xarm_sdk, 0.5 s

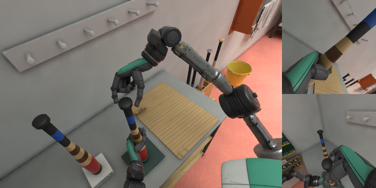R 541 60 490, -39 54 -74, 82 57 -1, 34, tips 15 13 124, 15 80 126, 6 44 74, -10 40 66, -22 39 59. L 545 16 220, 21 -97 -11, -98 -21 -2, 0, tips 18 -52 118, 22 -61 122, 5 -42 108, -12 -88 122, -39 -108 100. Base. Camera 265 175 839, 57 -35 -75, -63 -77 -11
right.set_servo_cartesian([540.7, 60.0, 489.7, -179.1, -41.9, 124.0])
right.set_gripper_position(303)
right.move_thumb(15.4, 12.8, 124.5)
right.move_index(15.3, 80.4, 125.8)
right.move_middle(6.5, 43.8, 73.9)
right.move_ring(-10.0, 39.6, 65.6)
right.move_little(-21.7, 38.5, 59.0)
left.set_servo_cartesian([544.8, 15.8, 220.3, -172.2, -83.6, -85.7])
left.set_gripper_position(0)
left.move_thumb(18.1, -52.3, 118.0)
left.move_index(21.9, -60.6, 122.4)
left.move_middle(5.0, -41.5, 108.2)
left.move_ring(-12.3, -87.6, 121.7)
left.move_little(-39.3, -107.7, 99.9)
base.move(0.0, 0.0, 0.0)

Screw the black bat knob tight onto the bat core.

right.set_servo_cartesian([541.0, 58.7, 489.3, -179.1, -42.1, 124.2])
right.move_thumb(15.1, 12.4, 124.5)
right.move_middle(6.5, 43.7, 73.6)
right.move_ring(-10.0, 40.2, 65.8)
right.move_little(-21.4, 38.4, 58.8)
left.set_servo_cartesian([545.0, 15.6, 218.6, -177.2, -84.1, -80.6])
left.move_thumb(19.3, -71.1, 107.7)
left.move_index(20.7, -48.1, 117.3)
left.move_middle(5.0, -37.4, 105.6)
left.move_ring(-12.4, -87.0, 121.6)
left.move_little(-39.5, -107.9, 100.4)
